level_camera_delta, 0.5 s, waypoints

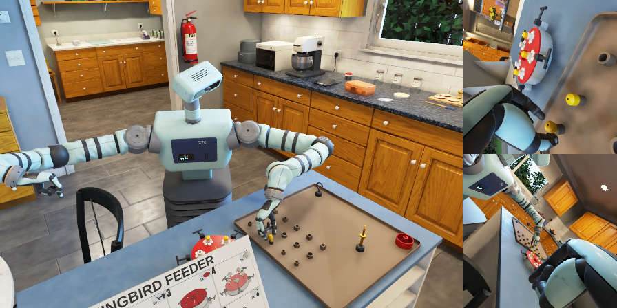R -536 551 815, 42 91 4, 90 -43 9, 0, tips 18 37 67, 15 40 105, 5 37 63. L 120 712 818, 26 91 -31, 77 0 64, 14, tips 13 -20 105, 13 -58 106, 6 -36 62. Base. Camera 752, 0 45 89, 100 1 0

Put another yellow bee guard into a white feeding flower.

R500500500t501500500i500500500m500500500 L502507497500499500494t500494500i500506500m500500500 B500499500
